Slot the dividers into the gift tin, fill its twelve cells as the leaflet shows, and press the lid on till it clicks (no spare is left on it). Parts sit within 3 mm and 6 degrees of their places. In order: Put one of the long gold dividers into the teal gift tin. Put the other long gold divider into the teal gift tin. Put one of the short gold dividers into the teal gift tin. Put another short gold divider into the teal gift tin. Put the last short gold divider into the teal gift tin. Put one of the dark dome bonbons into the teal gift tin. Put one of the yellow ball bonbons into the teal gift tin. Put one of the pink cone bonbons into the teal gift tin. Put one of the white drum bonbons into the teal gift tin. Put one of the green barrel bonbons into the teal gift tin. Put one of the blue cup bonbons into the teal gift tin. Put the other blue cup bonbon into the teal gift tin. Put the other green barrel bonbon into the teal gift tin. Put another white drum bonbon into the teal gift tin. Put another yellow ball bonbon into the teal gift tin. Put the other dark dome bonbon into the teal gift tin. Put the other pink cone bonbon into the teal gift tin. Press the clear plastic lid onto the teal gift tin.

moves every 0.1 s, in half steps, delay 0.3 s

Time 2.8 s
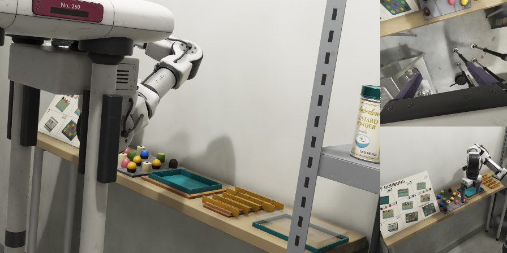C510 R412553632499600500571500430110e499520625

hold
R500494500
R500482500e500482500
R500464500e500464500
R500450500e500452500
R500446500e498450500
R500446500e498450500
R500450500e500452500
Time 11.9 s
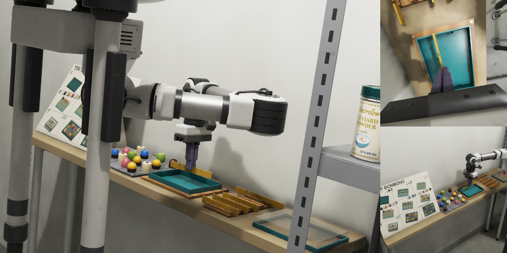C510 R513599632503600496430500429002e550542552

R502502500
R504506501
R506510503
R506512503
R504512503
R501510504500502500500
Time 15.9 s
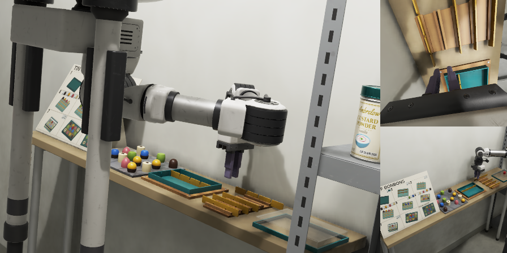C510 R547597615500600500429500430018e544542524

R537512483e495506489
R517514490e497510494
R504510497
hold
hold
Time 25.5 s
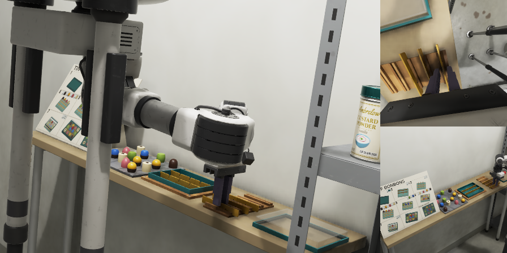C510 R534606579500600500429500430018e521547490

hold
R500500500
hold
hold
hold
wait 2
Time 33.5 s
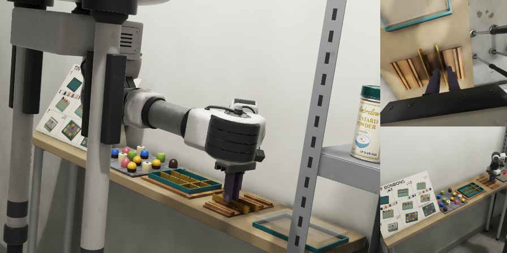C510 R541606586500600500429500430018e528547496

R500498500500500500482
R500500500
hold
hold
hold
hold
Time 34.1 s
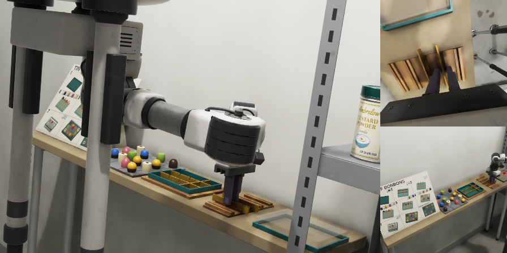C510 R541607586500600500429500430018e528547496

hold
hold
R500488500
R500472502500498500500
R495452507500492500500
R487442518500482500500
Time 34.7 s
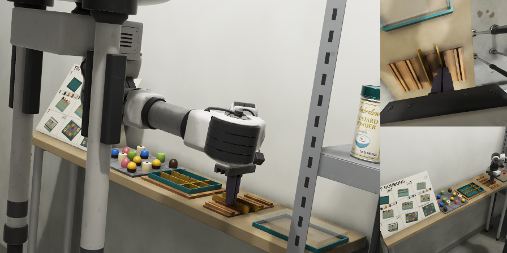C510 R541606586500600500429500430002e528547496

R475456535498464500500
R463478550498448500500
R456494561500440500500
R455498563502438500500e540506562
R455500563500438500500e542508566
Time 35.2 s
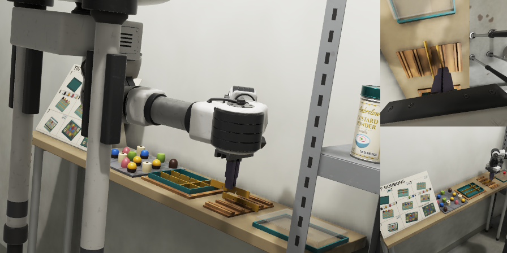C510 R538596591500600500442500418002e533541502

R457500563500438500500
R455502563500438500500
R456500561500438502500
R456500561500438502500
R457500563502438500500
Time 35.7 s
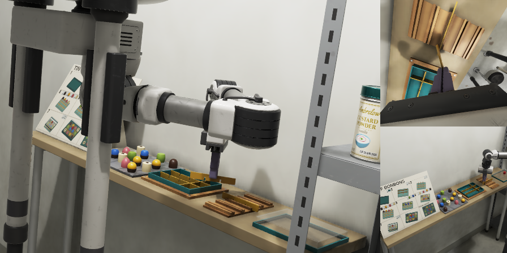C510 R527595607501600500492500400002e542541520

R457502563502438500500
R458504561500438500500
R461514551500442500500
R468524542500450500500
R483526524502468500500
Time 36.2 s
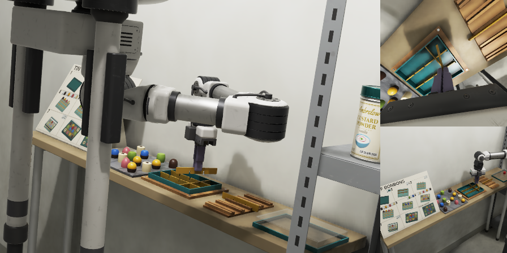C510 R516595622500600500545500411002e548541540

R492520511500484500500
R498512502500494500500
hold
hold
hold
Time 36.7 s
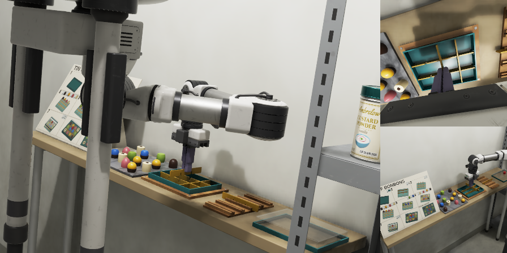C510 R510600630500600500570500429002e549543548

R500502500e500512498
R500508500e500512498
R500512500
R502512500
R500512500
R500512500
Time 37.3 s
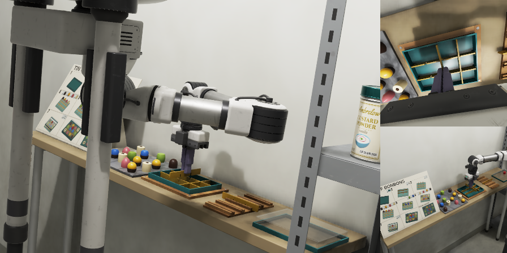C510 R510602630500600500571500429002e549545548

R500512500
R500512500
R500512500
R500512500
R500510500
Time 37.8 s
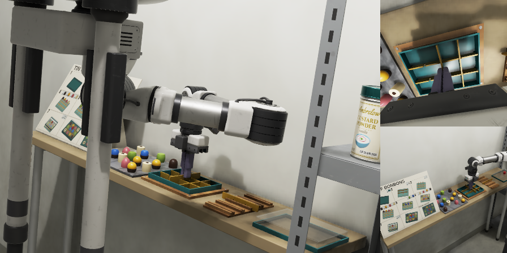C510 R511605630500600500570500429002e549546548

hold
hold
R500500500500500500516
hold
hold
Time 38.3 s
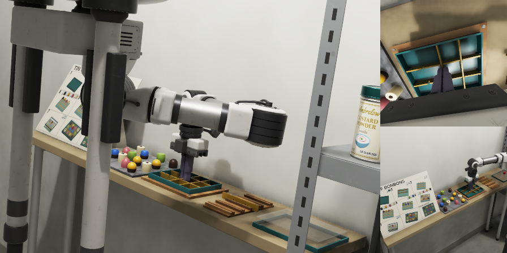C510 R511607630500600500570500429002e549547548

hold
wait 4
R500486500
R502472498500504500500
R512454489500524500500
R525450477500548500500
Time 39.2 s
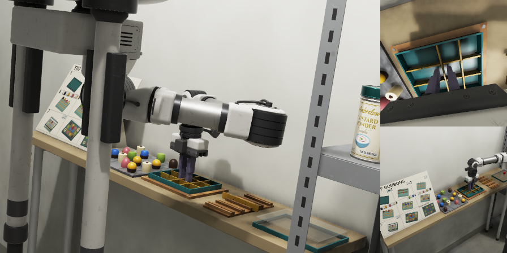C510 R511607630500600500570500429018e549547548

R542464461500562500500
R553486449500566500500
R558498443500566500500e483504417
R558500443500566500500e479506418
R558500445500564500500e478504424
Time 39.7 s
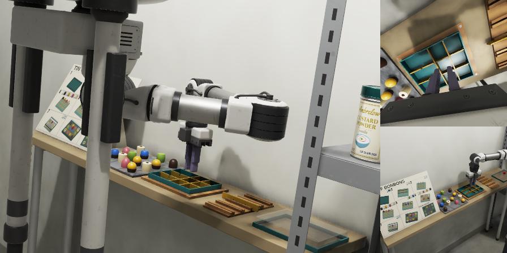C510 R516597624500600500544500410018e548542537

R560500445500564500500e473500428
R560502443500566500500e473500432
R560498443500566500500e470500437
R558502443500564500500
R558498445500564498500
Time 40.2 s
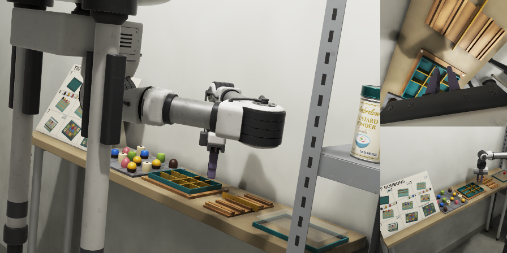C510 R531597610500600500489500401018e542543518

R553506449498560500500
R548510456498554500500
R534514470500536500500
R516516484500518498500
R505512495
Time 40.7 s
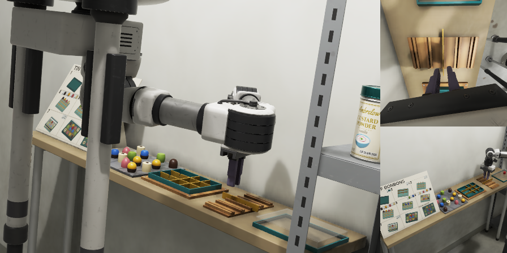C510 R545598596500600500438500421018e535543506

hold
R500500500500500500500
hold
hold
R500514500
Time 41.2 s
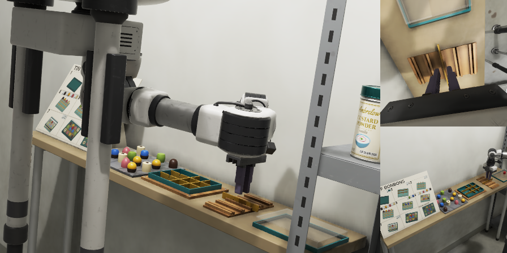C510 R548600593500600500429500430018e533544504

R500526500
R500532500
R500526500
R500516500
hold
hold
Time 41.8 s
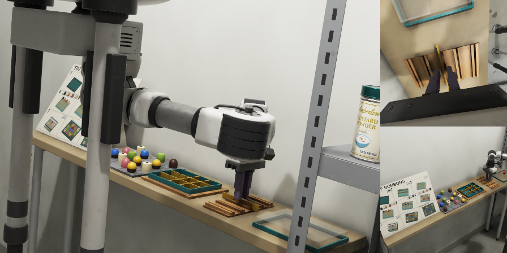C510 R549606593500600500429500430018e533547504

R500500500500498500482
hold
hold
hold
hold
hold
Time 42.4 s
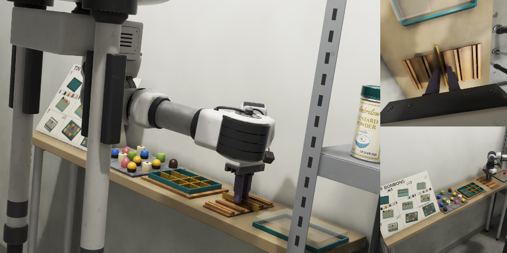C510 R548607593500600500430500429018e533547504

hold
hold
R500486500
R500470502
R491450509500492500500
R479442519500480500500
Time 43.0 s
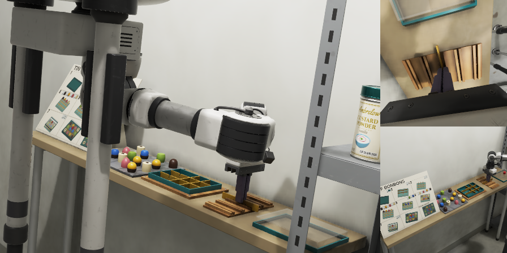C510 R548607593500600500430500429002e533547504

R460456539500462500500e522484533
R444478553498446500500e532496551
R435496562500438502500
R433500564500436502500
R433500564500438500500
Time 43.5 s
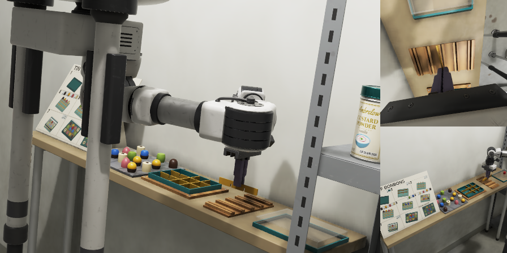C510 R543595598501600500443501418002e537542510

R433500564500438500500
R435500562500438500500
R435500562500436502500
R435500564500436500500
R433500564502438500500
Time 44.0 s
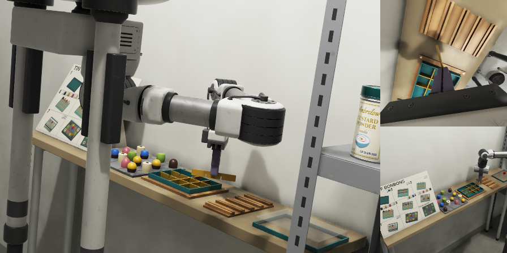C510 R527595614500600500495500400002e546541528

R435502564502438500500
R437504560500440500500e510508592
R447514551500446500500
R458524539500454502500
R477528521500470502500
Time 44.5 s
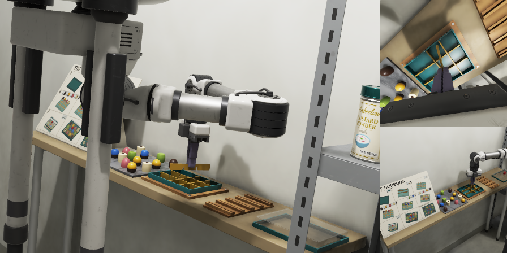C510 R510595630501600500548500412002e550541551

R491522509502486500500
R498512502
R500504500
R500500500500500500500
hold
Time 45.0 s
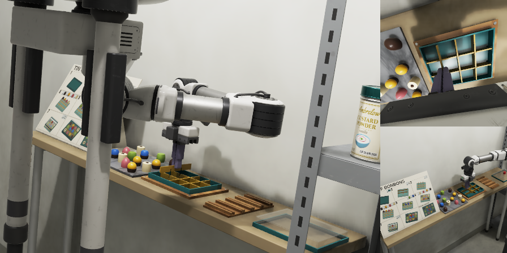C510 R503601637500600500570500429002e550544560

hold
R500502500
R502508500
R502512500
R500512500
R500512500
R500512500
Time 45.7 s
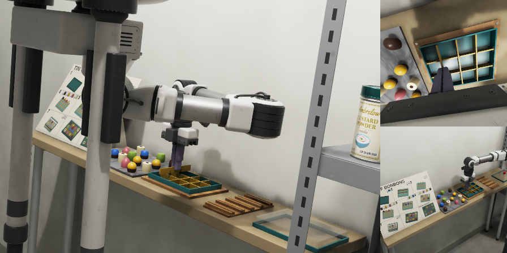C510 R503602637500600501570500429002e550545559

R500512500
R500512500
R500512500
R500512500
R500510500
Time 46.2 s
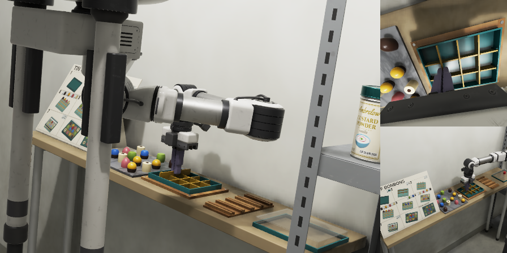C510 R503605637500600501570500429002e550546559

hold
hold
hold
R500500500500500500516
hold
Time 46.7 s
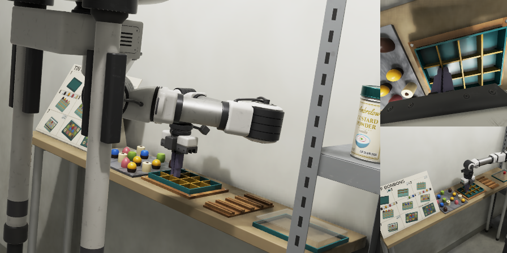C510 R503607637500600500570500429002e549547559

hold
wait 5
R500488500
R500472502
R498448514500502500500
R498438532498506500520
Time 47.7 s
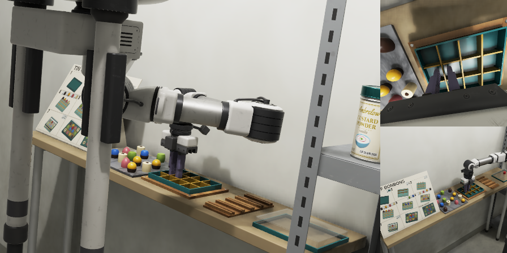C510 R503607637500600500570500429018e550547559

R495454566500510500500
R493480594500512500500
R492498606500512500500e480504600
R492500602500510500500
R492502588500508500500
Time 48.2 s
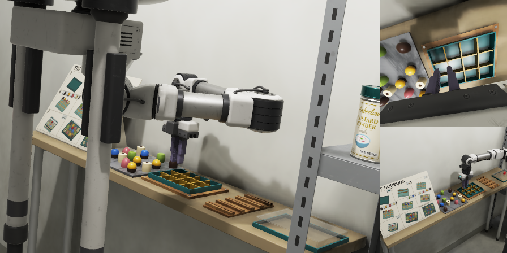C510 R502596646500600500567500426018e548541571

R495506570500506500500
R496510546502504500500
R499512524
R501510508
hold
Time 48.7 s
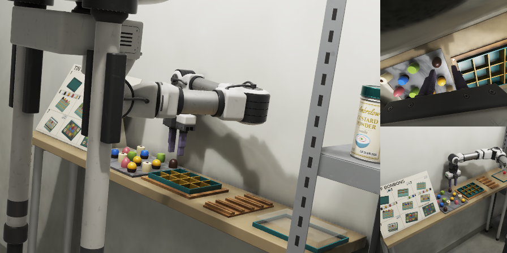C510 R501596668500600499561499421038e543541589

R500502500
hold
hold
R498508502
R496516501
R496524501
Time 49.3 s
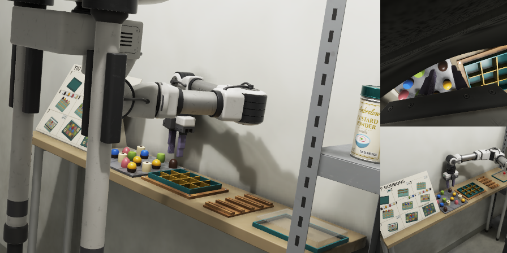C510 R501598670500600500561500421038e543542590

R498524502
R500520502
R500514500
hold
hold
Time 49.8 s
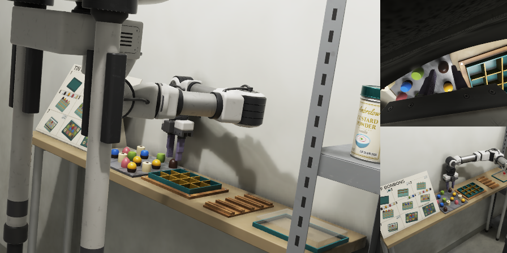C510 R500602670500600500561500421038e543544590

hold
R500500500500502500483
hold
hold
hold
hold
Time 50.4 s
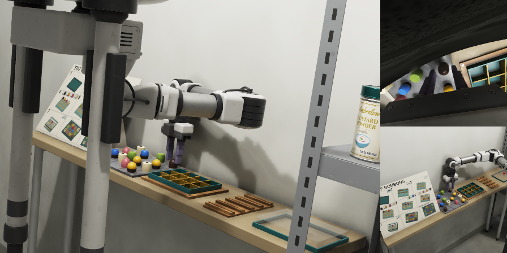C510 R500604670500600500560500420038e543545590

hold
hold
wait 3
R500486500
R502470498
R503446492500508500500
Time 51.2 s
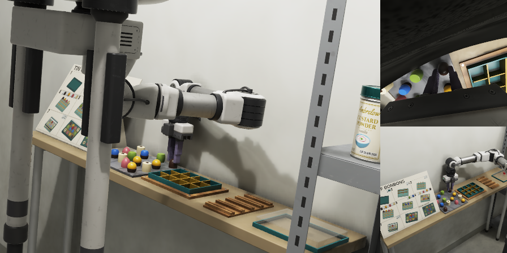C510 R500604670500600500560500420024e543545590

R507434481500520500500
R514446455498538500500
R521470432498554500500
R527492417500562500500
R525504417500562500500
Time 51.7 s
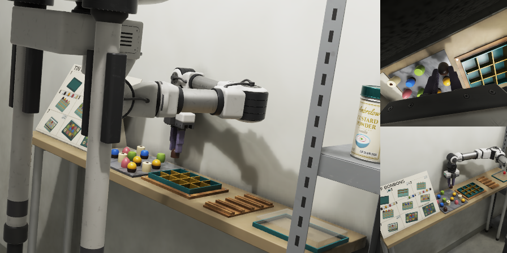C510 R501592666500600500549500413024e544539586

R519524436500554500500e515516433
R509540461498542500500e509526461
R504540484498524500500
R501528496
R500514500
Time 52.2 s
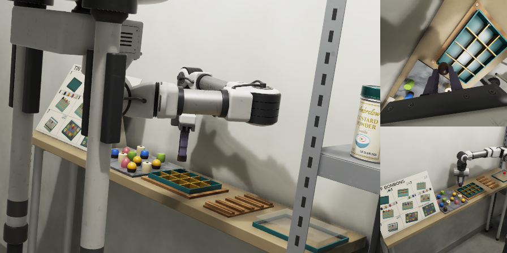C510 R506595649500600500503500400024e549540569

hold
hold
hold
R500508500
R500518500
R500524500
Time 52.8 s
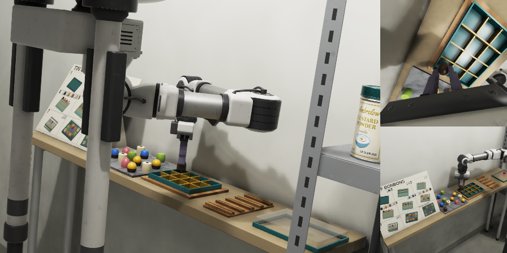C510 R507599649500600500499500400024e549542569

R500524500
R498520500
R500514500502500502510
R500506500502500500508
R500502500500500500500
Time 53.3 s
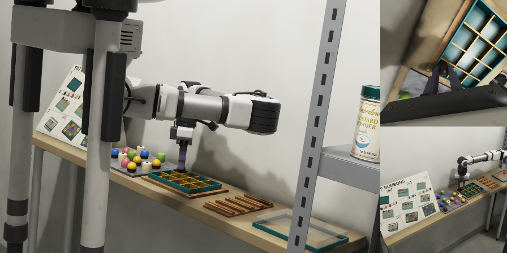C510 R507604648501600499499499400024e549544569

R500500500
hold
hold
hold
hold
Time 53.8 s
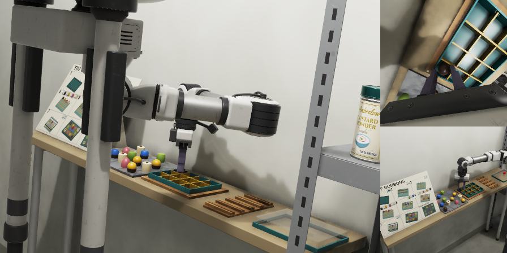C510 R507605649500600500500500400032e549545569

hold
R500486500
R496472501
R482454512
R463446523500500500506
R438460538
R423484546
R425504544
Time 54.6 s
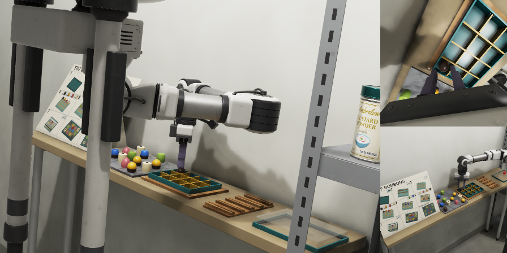C510 R504598650500600500499500400032e548541572

R441510536
R463514521
R482516512
R496512503
hold
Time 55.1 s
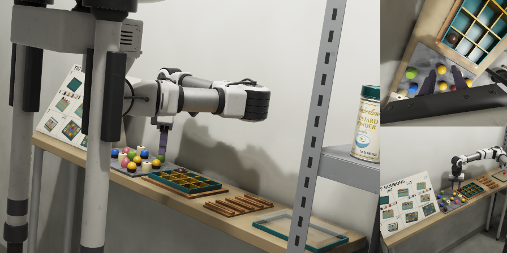C510 R488596660500600500499500400038e543540589

hold
R500510500
R500520498
R500530498
R500530500
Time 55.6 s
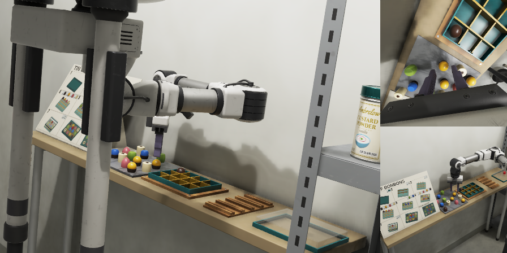C510 R487598661500600500499500400038e543541590

R500526500
R500516500
hold
R500502500
hold
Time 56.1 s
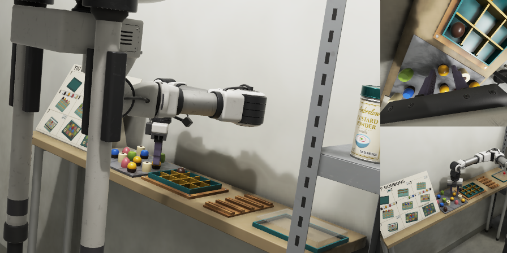C510 R487604660500600500499500400038e543544590

R500500500500500500484
hold
hold
hold
hold
hold
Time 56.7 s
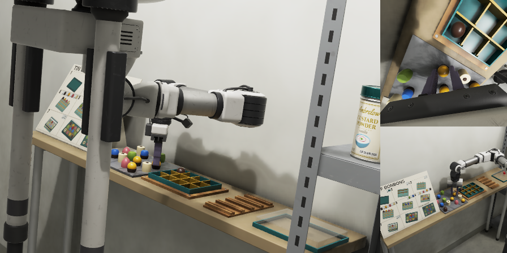C510 R487605660500600500499500400026e543544589

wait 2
R500484500e500502500
R502466498e503490496
R515442490
R533430478
R560446458
R585476441
R596496432
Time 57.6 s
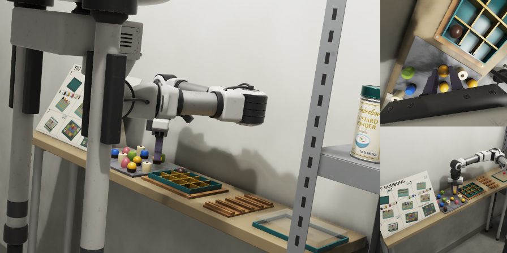C510 R489597659500600500499500400026e544540586

R594504434
R574518447e512518413
R551532463
R525536481
R509528493
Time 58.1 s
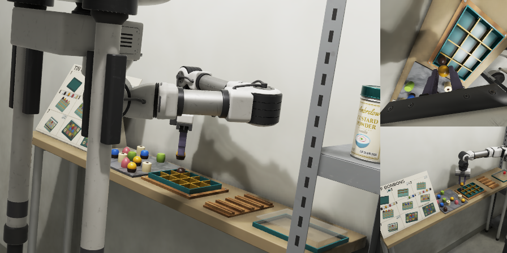C510 R510592644500600500499500400026e550540561

R500516500
hold
hold
hold
R500508500
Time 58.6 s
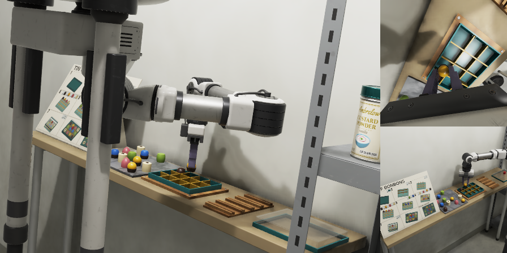C510 R514599641500600500499500400026e550543558

R500518500
R500526500
R500526500
R500520500
R500512500500500500510
R500506500502500500506
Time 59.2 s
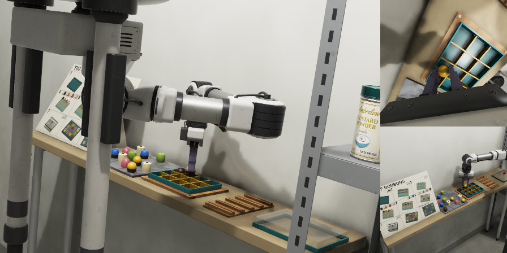C510 R514602641500600500499500400026e550545558

R500502500
hold
hold
hold
hold
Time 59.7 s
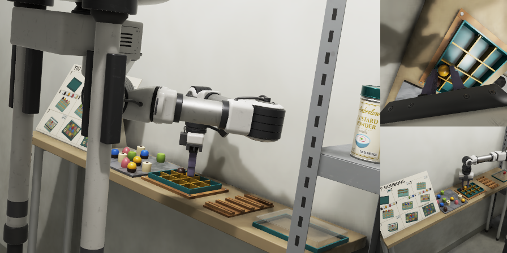C510 R514605641500600501499501400036e550546557

hold
R500488500
R498474502
R485454504
R464446509498500500507
R435460518
R410484524
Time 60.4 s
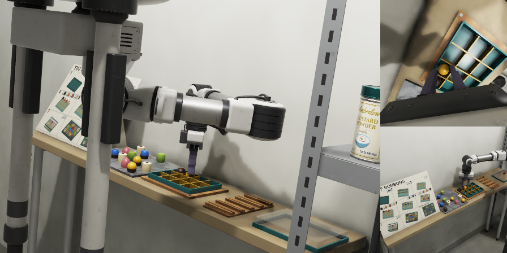C510 R514601641500600501499501400032e550543558

R398498527e489504583
R398500527
R396500526
R398500527
R400500527
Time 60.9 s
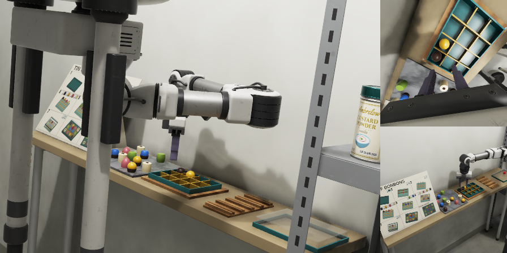C510 R495595646500600500499500400039e547540576

R408502526
R423506520
R442510514
R464514509
R483514506
